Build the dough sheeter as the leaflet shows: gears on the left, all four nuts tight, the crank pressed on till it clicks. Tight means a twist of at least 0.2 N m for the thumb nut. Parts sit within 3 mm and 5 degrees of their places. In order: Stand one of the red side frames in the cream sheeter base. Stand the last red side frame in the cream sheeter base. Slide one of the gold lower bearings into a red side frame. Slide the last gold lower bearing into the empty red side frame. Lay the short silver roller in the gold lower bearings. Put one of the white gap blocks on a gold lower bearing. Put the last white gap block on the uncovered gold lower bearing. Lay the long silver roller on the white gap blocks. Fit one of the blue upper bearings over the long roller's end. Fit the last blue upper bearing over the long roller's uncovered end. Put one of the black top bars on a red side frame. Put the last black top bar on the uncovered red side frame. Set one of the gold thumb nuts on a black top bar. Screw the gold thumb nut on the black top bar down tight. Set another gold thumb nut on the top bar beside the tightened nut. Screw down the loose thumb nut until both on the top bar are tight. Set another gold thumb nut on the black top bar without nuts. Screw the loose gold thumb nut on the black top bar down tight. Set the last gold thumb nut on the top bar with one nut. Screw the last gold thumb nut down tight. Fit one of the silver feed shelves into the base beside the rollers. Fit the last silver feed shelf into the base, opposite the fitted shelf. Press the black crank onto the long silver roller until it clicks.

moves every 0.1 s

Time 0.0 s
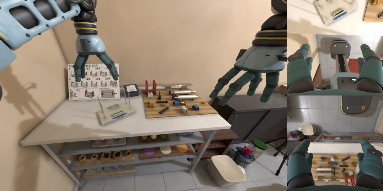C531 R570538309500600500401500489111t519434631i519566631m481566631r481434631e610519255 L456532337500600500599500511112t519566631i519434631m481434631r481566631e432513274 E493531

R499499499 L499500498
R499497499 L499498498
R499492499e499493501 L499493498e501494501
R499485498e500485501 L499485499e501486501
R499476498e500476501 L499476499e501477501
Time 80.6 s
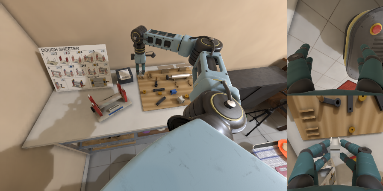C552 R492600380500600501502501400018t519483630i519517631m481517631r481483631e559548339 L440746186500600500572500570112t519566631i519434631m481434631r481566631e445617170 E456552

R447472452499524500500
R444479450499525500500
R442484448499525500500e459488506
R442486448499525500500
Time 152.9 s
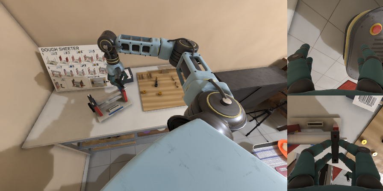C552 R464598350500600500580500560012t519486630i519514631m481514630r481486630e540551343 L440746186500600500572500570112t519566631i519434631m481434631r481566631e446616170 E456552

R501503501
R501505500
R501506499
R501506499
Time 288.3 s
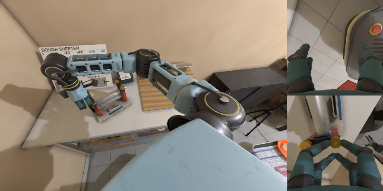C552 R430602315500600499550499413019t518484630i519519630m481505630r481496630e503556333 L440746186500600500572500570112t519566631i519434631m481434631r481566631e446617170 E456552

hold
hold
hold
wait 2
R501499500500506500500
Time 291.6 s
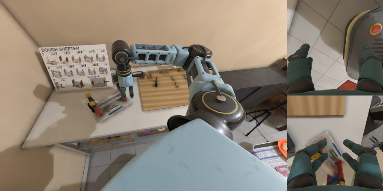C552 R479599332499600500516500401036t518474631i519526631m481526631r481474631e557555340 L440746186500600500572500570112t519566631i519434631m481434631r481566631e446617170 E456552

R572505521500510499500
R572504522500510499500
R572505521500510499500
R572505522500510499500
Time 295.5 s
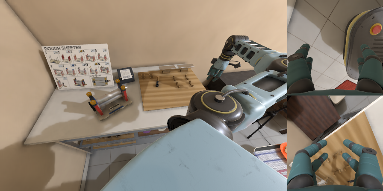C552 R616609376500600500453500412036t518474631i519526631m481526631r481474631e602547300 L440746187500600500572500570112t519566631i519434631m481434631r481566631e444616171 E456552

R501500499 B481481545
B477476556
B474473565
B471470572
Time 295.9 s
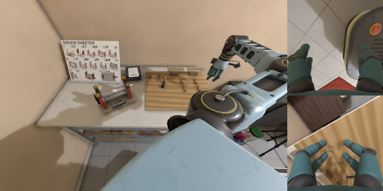C552 R616609376500600500453500412036t518474631i519526631m481526631r481474631e601547299 L440746187500600500572500570112t519566631i519434631m481434631r481566631e442617172 E456552

B469467578
B468466580
B468466579
B469468576
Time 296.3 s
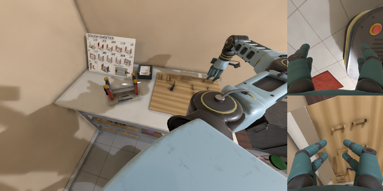C552 R616609376500600500453500412036t518474631i519526631m481526631r481474631e600547299 L439746187500600500572500570112t519566631i519434631m481434631r481566631e441617172 E456552

B471470571
B475473564
B478477554
B483483543
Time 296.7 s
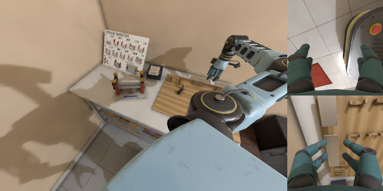C552 R615609376500600500453500412036t518474631i519526631m481526631r481474631e600547301 L439746187500600500572500570112t519566631i519434631m481434631r481566631e444617170 E456552

B487488530
B493493517
hold
hold
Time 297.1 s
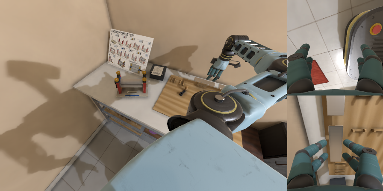C552 R615609376500600500453500412036t518474631i519526631m481526631r481474631e600547301 L439746187500600500572500570112t519566631i519434631m481434631r481566631e444617170 E456552

hold
hold
hold
R500507499t500494500i500506500m500506500r500493500
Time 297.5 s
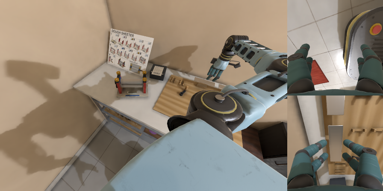C552 R616609376500600500453500412036t518474631i519526631m481526631r481474631e601547301 L439746187500600500572500570112t519566631i519434631m481434631r481566631e445617170 E456552

R499513499t500489500i500511500m500511500r500489500
R498519499r500490500
R498519499
R499514499
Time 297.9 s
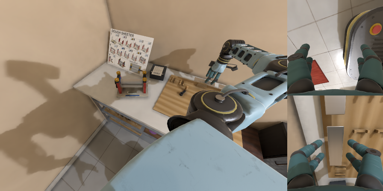C552 R616615376500600500453500412056t518464631i519536631m481536631r481464631e601548301 L440746187500600500572500570112t519566631i519434631m481434631r481566631e445617170 E456552

R499507499
hold
hold
hold
R498507500
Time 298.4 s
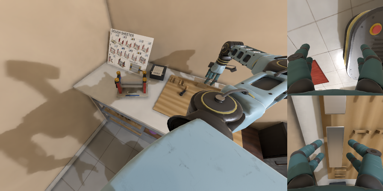C552 R615616376500600500453500412057t518463631i519537631m481536631r481464631e601548301 L439746187500600500572500570112t519566631i519434631m481434631r481566631e445617170 E456552

R497513500
R497517500
R498515500t500505500i500495500m500496500r500504500
R499510499t500507499i500490499m500490499r500510499
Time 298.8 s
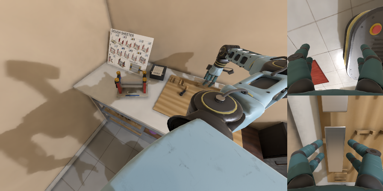C552 R615620376500600500453500412056t518464631i519536631m481536631r481464631e600549302 L439746187500600500572500570112t519566631i519434631m481434631r481566631e445617170 E456552

R500505499500501500500t500504500i500496500m500495500r500504500
Rt500505500i500495500m500495500r500505500
Rt500504501i500496501m500496501r500505501
Rt500504500r500505500
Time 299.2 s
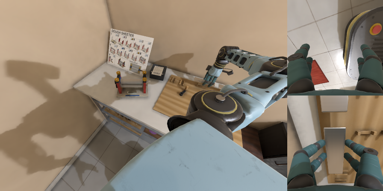C552 R615622376500600500452500412041t518471631i519529631m481529631r481472631e600549303 L440746187500600500572500570112t519566631i519434631m481434631r481566631e445617170 E456552

Rt500501500i500499500m500499500r500501500
Rt500509498i500485496m500485496r500515496
Rt500519494i500471490m500471490r500528490
Rt500525491i500463484m500463484r500537484
Rr500536484
hold
Rt500523492
R499499500500499499500
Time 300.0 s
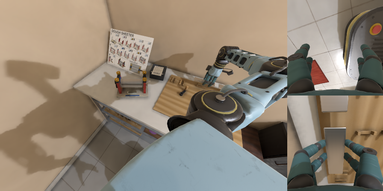C552 R615622376500600500452500412037t518474630i519527631m481527631r481474631e600549303 L439746187500600500572500570112t519566631i519434631m481434631r481566631e445617170 E456552

hold
hold
R499495499500500500500
R499491499
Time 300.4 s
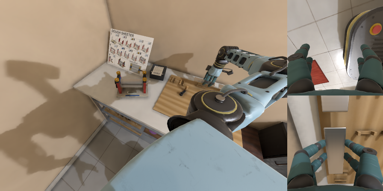C552 R615622376500600500453500412037t518474630i519527631m481527631r481474631e600549303 L439746187500600500572500570112t519566631i519434631m481434631r481566631e445617170 E456552

R499484499
R497479499
R487475501500499500500
R474474502499498501500e501499499
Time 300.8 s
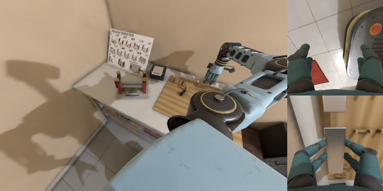C552 R614616376500600500453500412037t518474630i519527631m481527631r481474631e600547302 L439746186500600500572500570112t519566631i519434631m481434631r481566631e445616170 E456552

R455477505498495501500
R440481507497493502500
R430484509497492502500
R426485509496491502500
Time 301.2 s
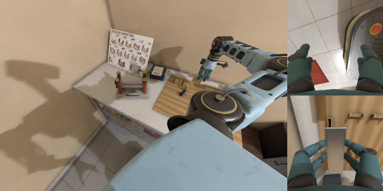C552 R601611378499600498457498410037t518474630i519527631m481527631r481474631e600547303 L439746186500600500572500570112t519566631i519434631m481434631r481566631e445617171 E456552

R424486509496491502500
R424487508496490502500
R424487508496491502500
R424487508496491502500
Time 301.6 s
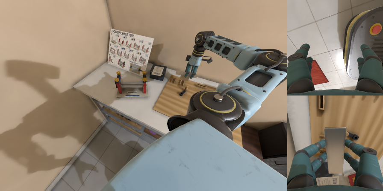C552 R575607381498600493468493406037t518474630i519527631m481527631r481474631e595547311 L440746186500600500572500570112t519566631i519434631m481434631r481566631e445617170 E456552

R424486508496491502500
R424486508496490502500
R424486508496490501500
R424487509496491501500
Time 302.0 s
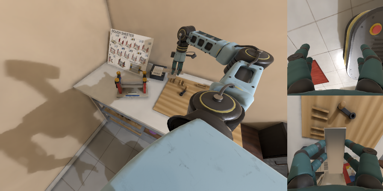C552 R551603384498599488478488403037t518474630i519527631m481527631r481474631e587550322 L440746186500600500572500570112t519566631i519434631m481434631r481566631e445617170 E456552

R424487509496491501500
R424487508496491502500
R425486508496491501500
R425486507496491501500e441502531
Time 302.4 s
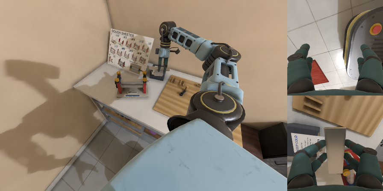C552 R528599387499599483488483402037t518474630i519527631m481527631r481474631e572553334 L440746186500600500572500570112t519566631i519434631m481434631r481566631e445617170 E456552

R426486507496491501500
R428487507497491501500
R435491506498492501500
R445498505498493500500
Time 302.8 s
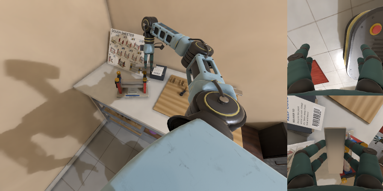C552 R505595390500598478497478402037t518474630i519527631m481527631r481474631e551553341 L440746186500600500572500570112t519566631i519434631m481434631r481566631e446617170 E456552

R461507503
R476514502
R489513500
hold
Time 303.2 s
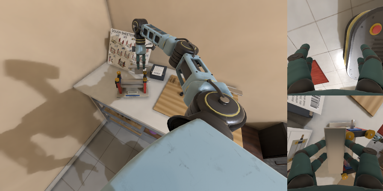C552 R495598391501597477501477403037t518474630i519527631m481527631r481474631e540553343 L440746186500600500572500570112t519566631i519434631m481434631r481566631e446617170 E456552

hold
hold
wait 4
R501498498
hold
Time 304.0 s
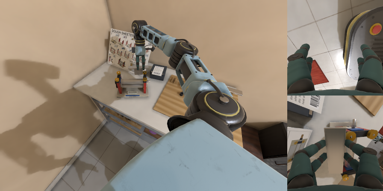C552 R495599391501597477501477403037t518474630i519527631m481527631r481474631e540553342 L440746186500600500572500570112t519566631i519434631m481434631r481566631e446617170 E456552

hold
hold
R495488496
R489480493500500501500
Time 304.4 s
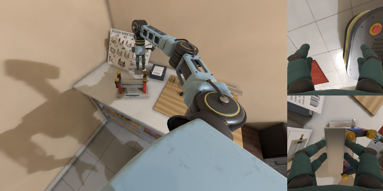C552 R494598391501597477501477403037t518474630i519527631m481527631r481474631e540553342 L440746186500600500572500570112t519566631i519434631m481434631r481566631e446617170 E456552

R477486487
R469501483
R470522484
R477536488
